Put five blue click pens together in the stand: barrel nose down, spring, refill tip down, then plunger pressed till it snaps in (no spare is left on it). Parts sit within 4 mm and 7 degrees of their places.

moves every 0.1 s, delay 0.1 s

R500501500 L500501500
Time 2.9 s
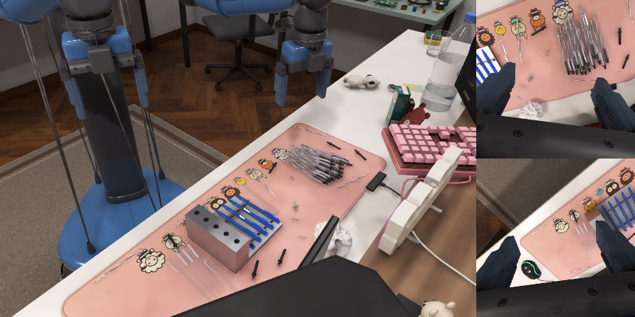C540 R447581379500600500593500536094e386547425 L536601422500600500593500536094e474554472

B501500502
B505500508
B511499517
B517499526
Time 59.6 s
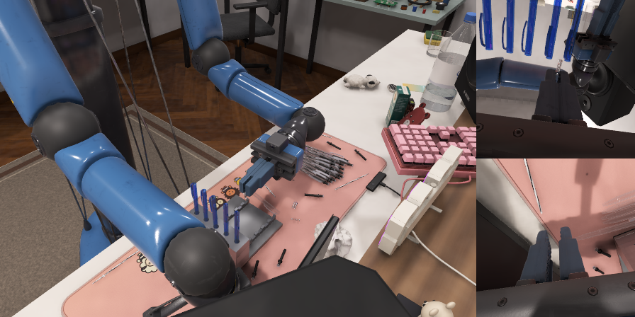C540 R499644313513599511447497585014e434581362 L501609359442496419581499442003e482596464

R500509493494500505500 L484489488484492511500
R500505497 L489496492490495507500
L493502495496497504500
hold
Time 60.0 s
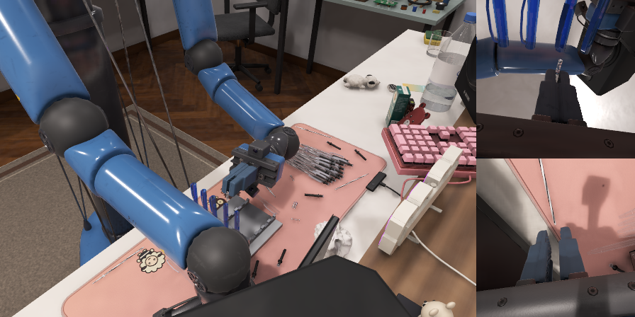C540 R499647311508600506447499585014e436580362 L496606355450476417586500449004e479596464

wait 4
L499501500
hold
L499501500
hold
hold
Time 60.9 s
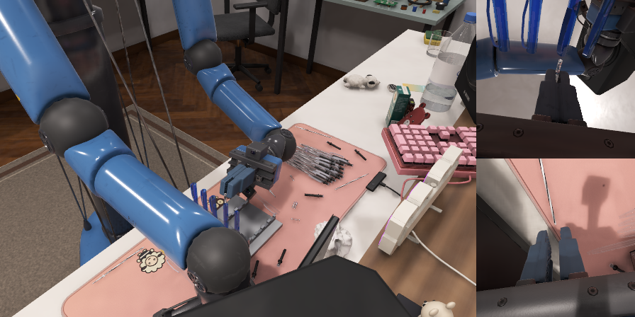C540 R500647311508599506447499585014e436580362 L495606355451476416586500449004e478596464

R501510501 L500504501499500500500
R502517502499499500500 L500507501
R503517502 L501509501
R502513501 L501509500
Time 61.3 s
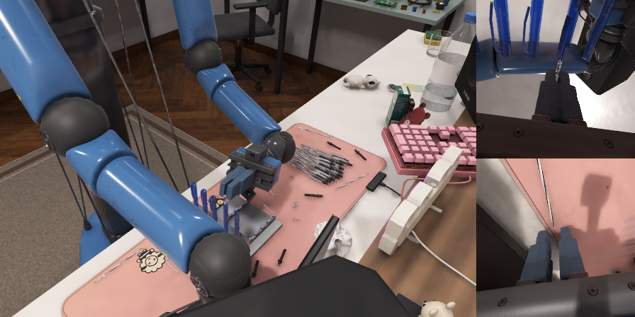C540 R500651312508600505446500584014e437580362 L495608355451475417586500449004e479596464

R501509501 L500508500
R500506501 L499506500
hold
hold
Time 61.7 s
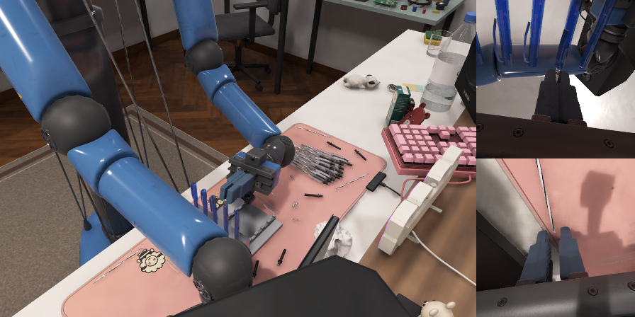C540 R500653312508600505446500584014e438579361 L495610355451475417586500449004e479596463

L501502499
hold
R500504500500499500485 L501502500500501500511
hold
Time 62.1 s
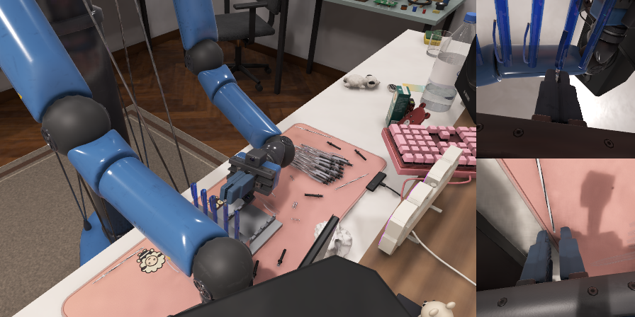C540 R500653312508600505446500584014e438579361 L495610355450475417586500449004e480596463

hold
L500501499
hold
hold
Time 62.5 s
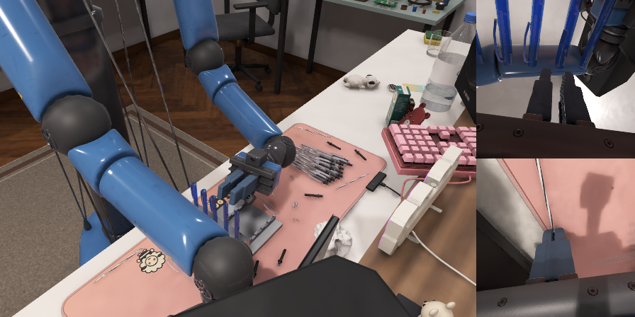C540 R501653312508600505446500584001e438579361 L495610355450475417586500448015e480596463

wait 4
L501502499
hold
hold
hold
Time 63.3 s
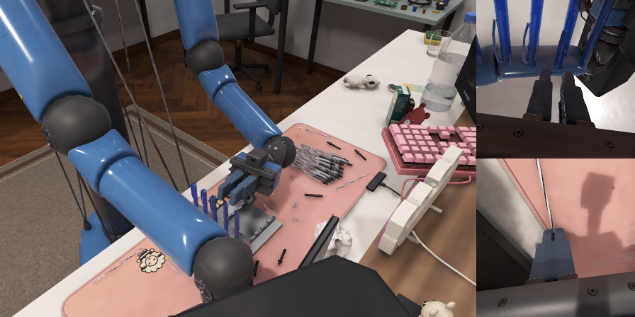C540 R501653312508600505446500584001e438579361 L495610355450475417586500448015e480596462

R499501500 L503501504
R499497500501501499500 L506501508502499499500
R500490502504502496500 L510505512509499496500
R500483506507502493500 L514510514517499492500
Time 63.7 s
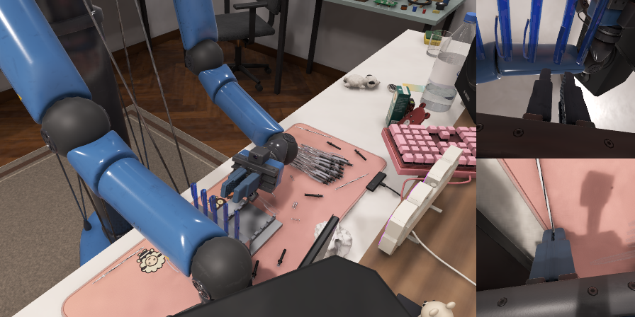C540 R501651312510599507447499585001e436580362 L498611358450481415586500449015e479597466

R500476510510502489500 L519517517523498488500
R500471515513503486500 L523523518528497486509
R500464519515504483500 L526528518530497486500
R499458523517504480500 L528530518530497486500
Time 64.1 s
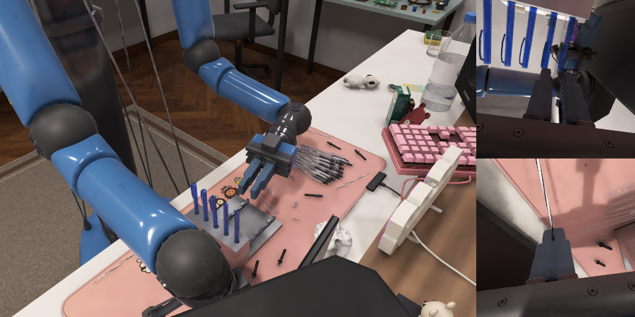C540 R501638319531592523450495587001e428585364 L508620366454525415588503453018e477597470

R499453527519503477500 L528531519530498485500
R499449530519501475500 L528531520531498485500
R498447531519500474500 L529530520531497485500
R497446531519499473500 L528530520530497485500
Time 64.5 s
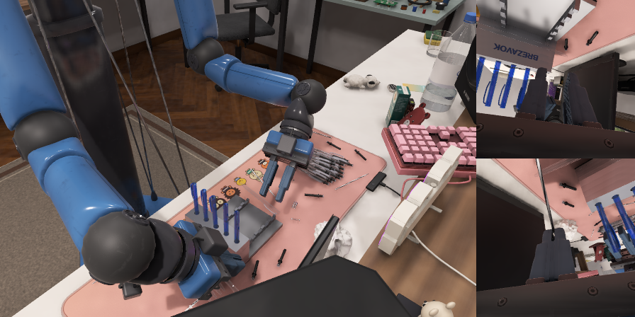C540 R500616331561566543450490586001e418591369 L520633374467569435591503458024e481596467

R497447531518498472500 L527528520529498486500
R496448531517498472500 L524526518527498487500
R495450530516497472500 L519521515522498489500
R494454529514496472500 L514517512517499491500
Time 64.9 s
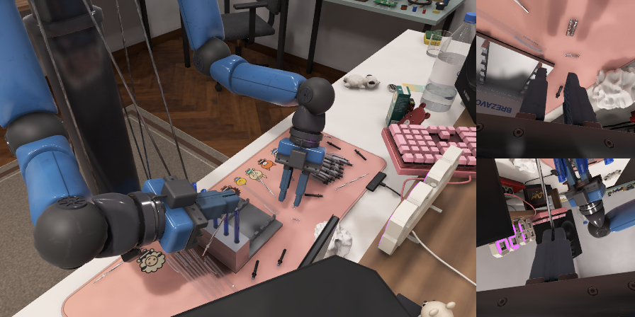C540 R498593344579525557443492582001e410595377 L531643382485593466593501462024e485594460

R494464525511496475500 L510512509511499494500
R495476520509496480500 L506508505506500497500
R497489515506497487500
R498498509503498493500 L501502500
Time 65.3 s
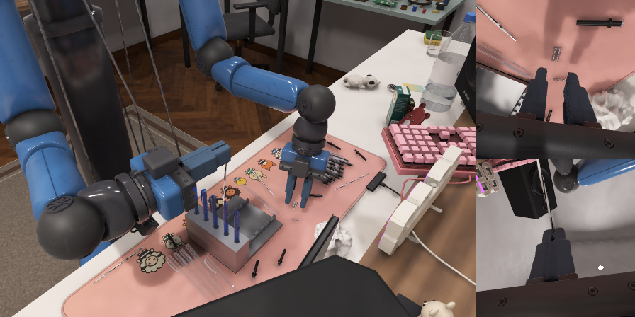C540 R496581353578495562438499578001e407596382 L534647385491597477593500463024e486593458

R499502504
R499502501500500499500
hold
R500501500
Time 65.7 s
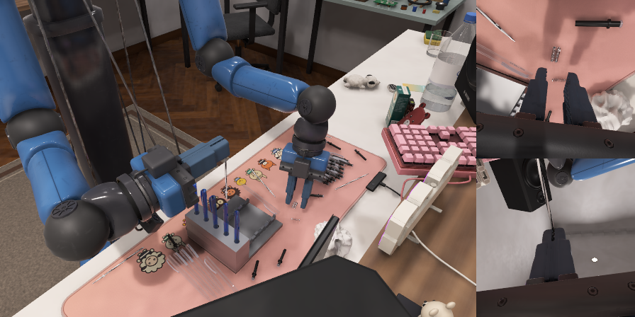C540 R496581354577491563437500578001e406597384 L534647385491597477593500462024e486593458

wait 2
R499503500501500500500 L500504499500499500489
R498505500 L500507498500498500500
R499507500 L499509498500498500500
R499509500 L499511498
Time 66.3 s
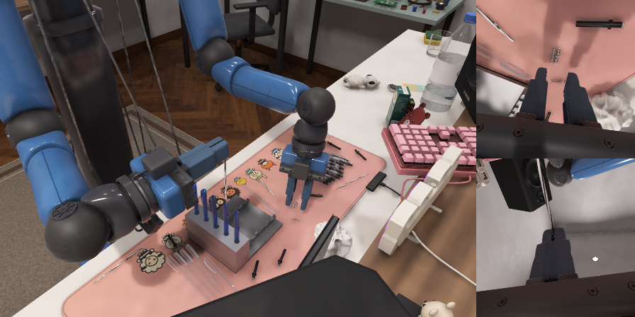C540 R495583354577490563437500578001e406597384 L534648384491597477593500464024e486593458

R499511500 L499511498500499500500
R500513500 L499509498
R500521500 L500506499
R500529501 L500504500
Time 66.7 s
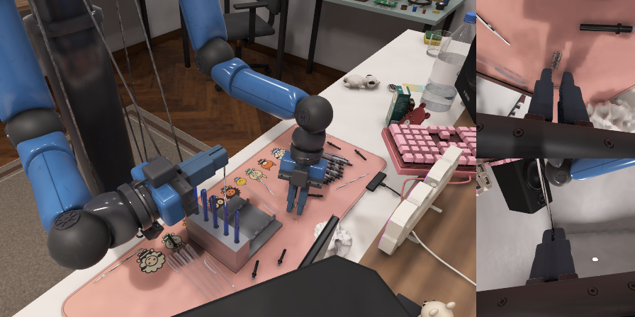C540 R495587354577490563437500578001e405597384 L534652383491597477594500465013e487593457

R500530500 L501502504
R500526500 L502502507
R500522500 L502503505
R500519500 L501504502
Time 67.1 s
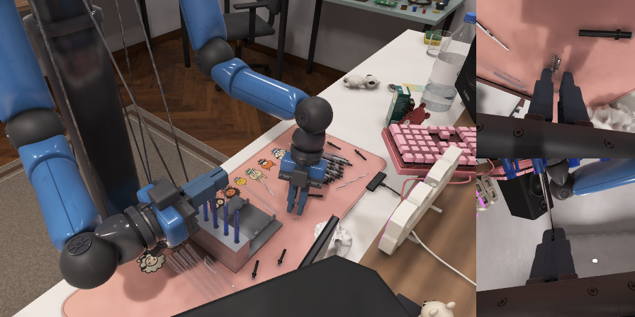C540 R495599354577490563437500578001e406597384 L534653385491597477594500465012e486593458

R500512500
hold
hold
hold
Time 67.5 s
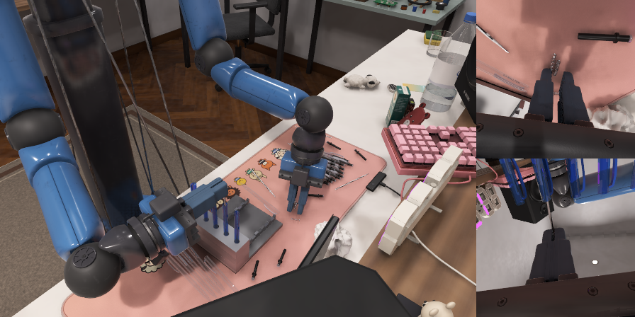C540 R495603355577490563437500578001e406597383 L534653385491597476594500465013e486593458

hold
hold
R501501500
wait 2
R501512499500499500500
R501522499
R501518500
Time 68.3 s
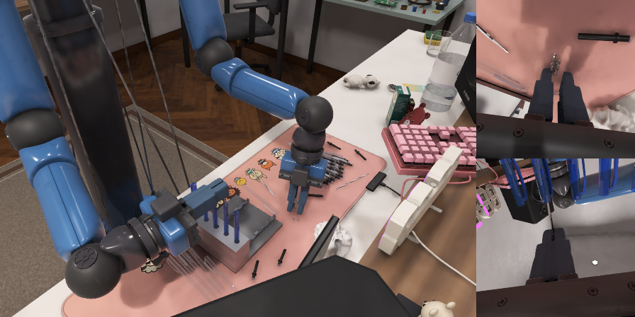C540 R495605354577490563437500577001e407596383 L534653385491597476594500465013e486593458

R502510501
R500505500
R498504498
R499505499
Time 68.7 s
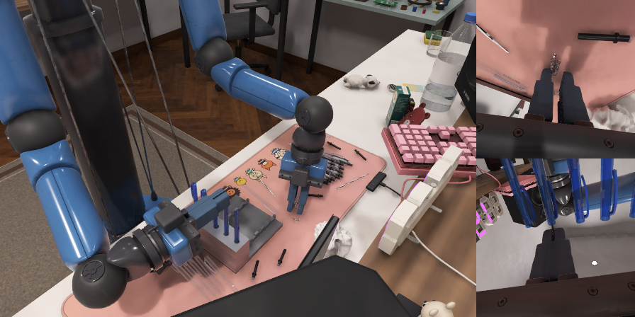C540 R495610354577490563436500577001e407596382 L534653385491597476594500465013e486593458

R501505501
R502504501
hold
hold
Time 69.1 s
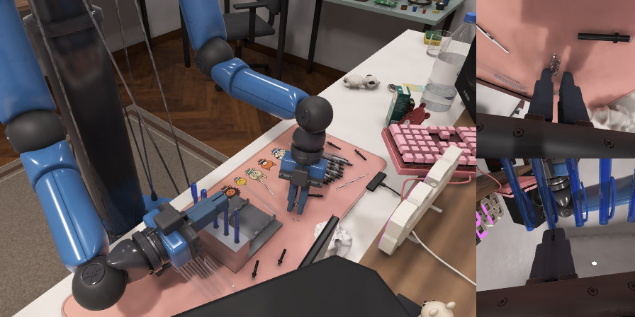C540 R495611354577490563436500577001e408596381 L534653385491597476594500465013e486593458

R500501500500500499513 L500504501500500500487
hold
R500501500500500500500
hold
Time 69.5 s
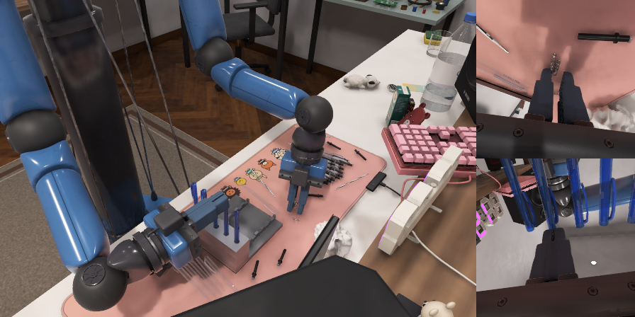C540 R495611354577489563436500577001e408596381 L534653385491597476594500465013e486594458

hold
hold
hold
hold
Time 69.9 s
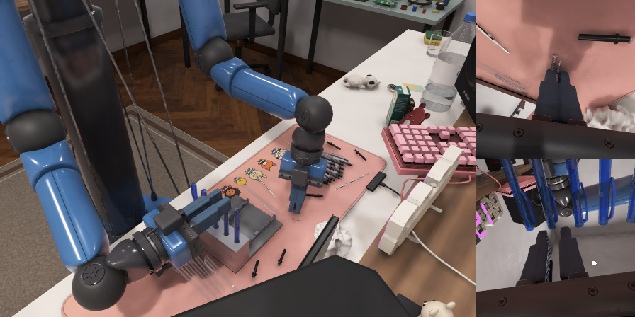C540 R495611354577490563436500577014e408596381 L534653385491597476594500465004e486594458

R500501499 L501503500
R497501496499500501500 L501499501500501500500
R492501494498499503500 L500492501498502502500
R487505495493497509500 L493483497491506507500
R482510499488495516500 L485477493484509512500
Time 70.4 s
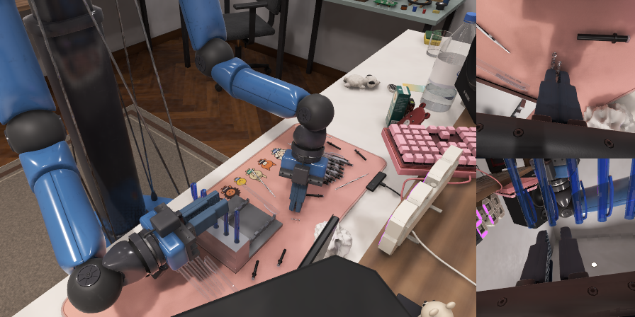C540 R493611353576494564436499576014e407596381 L534650385488596474593502463004e486594459

R477518504482493521500 L477472488479511516500
R474524507479492524517 L471469484475512517500
R472528507477492526500 L468466481473511518500
R472529508476493526500 L467465481472509518500
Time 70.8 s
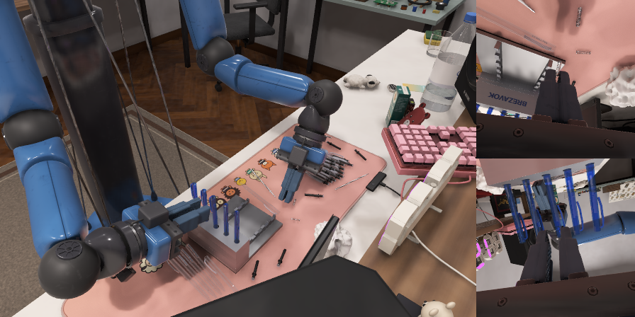C540 R484618354567530568429498571014e405597383 L525639380465580452585507448004e487594462

R471530509475494525500 L466465480471506518500
R470529508474495524500 L465466480471503517500
R470529508473497523500 L465466479470501517500
R471529507473498522500 L466466479471498517500
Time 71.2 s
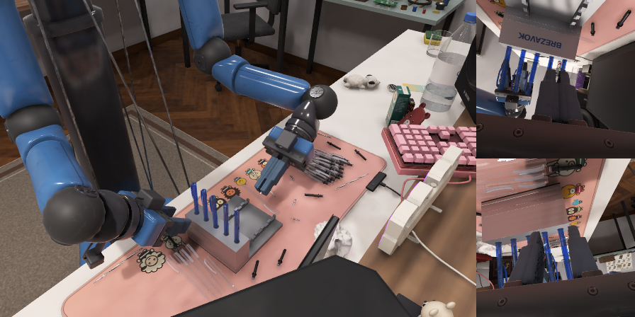C540 R471630358541575552425495566031e401598391 L510623372442542430578504438003e484596465

R472528506474500521500 L468468480473495517500
R473525504475502519500 L470473482475493517500
R477520503478502515500 L476481485479492514500
R483516502483502512500 L482488489484493511500
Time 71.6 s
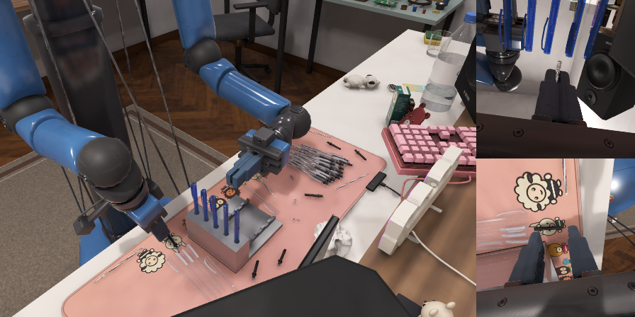C540 R458643361510599514426498568031e390598404 L495608362443491418582499443003e476597470

R489512501490502508500 L488496493490495508500
R493509501495501504500 L493502495495497504500
R497505500 L496504497
hold
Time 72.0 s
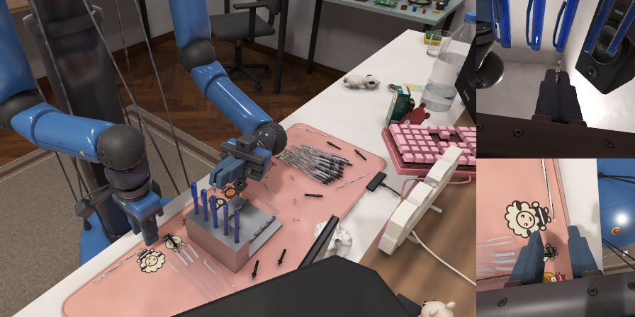C540 R453647361500600500428500569031e387598405 L490606360451475417586500449003e474598470

hold
hold
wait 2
L500500501
hold
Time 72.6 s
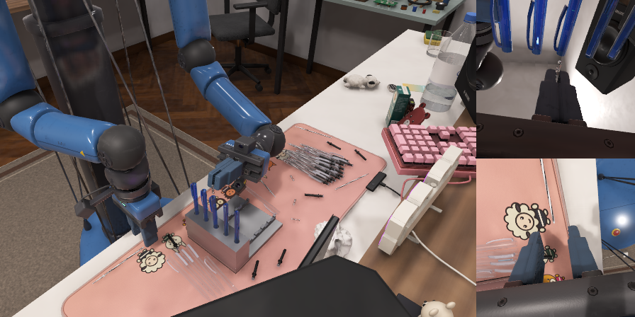C540 R453647361500600500428500569031e387598405 L490606359451475417586500449003e474598470

hold
hold
R500510500500501501500 L500505500500500501500
R500517500 L500509500
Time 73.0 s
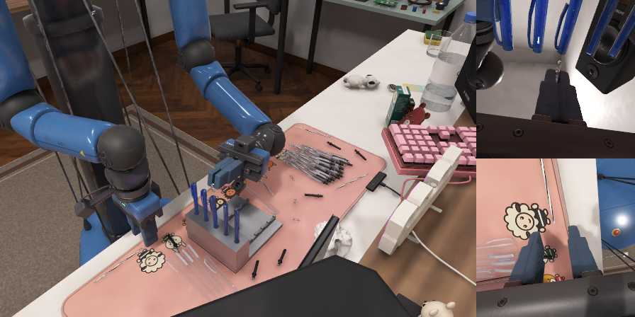C540 R453648361500600500428500569031e387598405 L490606360451475417586500449003e474598470

R500517500500501500500 L500510500
R500514500 L500509500
R499509500 L500508500
R499505500 L500506500
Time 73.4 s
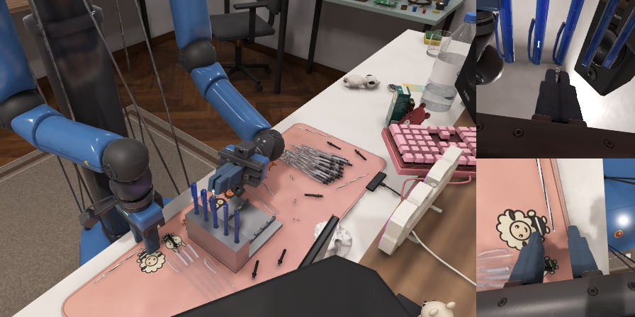C540 R453654361500600500429500570031e387598405 L490609360451475417586501449003e474598469

hold
L500502499
L500502499
hold
R499504500500500500469 L500501500500500500511
hold
